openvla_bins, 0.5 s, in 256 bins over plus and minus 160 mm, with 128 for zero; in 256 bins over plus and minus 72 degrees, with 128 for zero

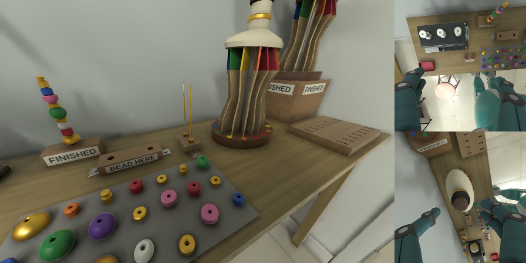R 144 -347 266, 0 90 44, 23 43 -87, 74, tips 0 -46 145, 12 45 147, -12 45 146. L -382 -153 -43, 0 89 46, 95 -15 29, 126, tips 0 75 145, 12 -74 147, -12 -74 147. Base. Head -19 27. Camera 971, 0 -89 -45

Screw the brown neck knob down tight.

131 85 96 128 128 128 151 128 128 128 128 128 128 128 128 128 128 128 128 128 128 128 255 128 128 128 128 128 128 128 128 128 128 128 128 128 128
